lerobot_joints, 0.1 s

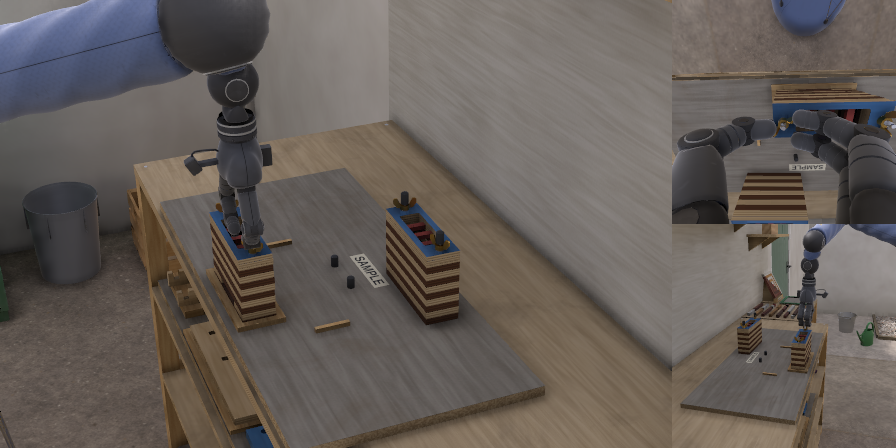R joints 116 42 -118 128 -70 8 89, 603 -196 174, 1 0 -100, 9 100 1, 18, tips 0 -21 159, 15 19 160, -15 19 161. Torso joints 737. Base. Camera 200 -1721 1025, 30 83 -47, 93 -36 -3
{"j1.pos": 115.6, "j2.pos": 41.7, "j3.pos": -117.6, "j4.pos": 128.2, "j5.pos": -70.5, "j6.pos": 7.9, "j7.pos": 88.5, "grip.pos": 12, "thumb_x.pos": 0.0, "thumb_y.pos": -20.8, "thumb_z.pos": 158.7, "index_x.pos": 15.2, "index_y.pos": 19.0, "index_z.pos": 160.1, "middle_x.pos": -15.2, "middle_y.pos": 19.5, "middle_z.pos": 160.7, "t1.pos": 737.4, "forward.pos": 0.0, "left.pos": 0.0, "turn_left.pos": 0.0}

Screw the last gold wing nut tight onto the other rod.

{"j1.pos": 116.3, "j2.pos": 41.8, "j3.pos": -118.5, "j4.pos": 128.0, "j5.pos": -70.1, "j6.pos": 8.6, "j7.pos": 63.5, "grip.pos": 12, "thumb_x.pos": 0.0, "thumb_y.pos": -20.9, "thumb_z.pos": 158.8, "index_x.pos": 15.2, "index_y.pos": 19.2, "index_z.pos": 160.0, "middle_x.pos": -15.2, "middle_y.pos": 18.8, "middle_z.pos": 160.6, "t1.pos": 736.1, "forward.pos": 0.0, "left.pos": 0.0, "turn_left.pos": 0.0}
